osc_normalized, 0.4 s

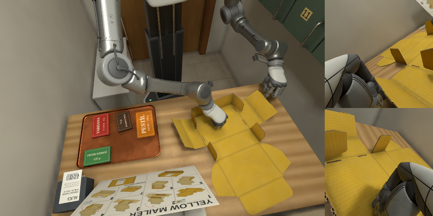R 533 39 16, -8 6 -99, 86 51 -4, 0, tips 22 47 87, 19 49 134, 7 47 80, -11 43 72. L 515 323 62, 30 -20 -93, -90 26 -34, 0, tips 22 -48 87, 19 -50 134, 6 -47 81, -11 -43 71. Base. Camera 807 -280 751, -52 11 -85, 32 94 -7

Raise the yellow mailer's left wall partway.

[0.000, 0.000, 0.000, 0.000, 0.000, 0.000, 1.00, 0.000, 0.000, 0.000, 0.000, 0.000, 0.000, 0.000, 0.000, 0.000, 0.000, 0.000, 0.000, 0.005, -0.136, 0.101, 0.000, 0.000, 0.000, 1.00, 0.000, 0.000, 0.000, 0.000, 0.000, 0.000, 0.000, 0.000, 0.000, 0.000, 0.000, 0.000, 0.000, 0.000, 0.000]
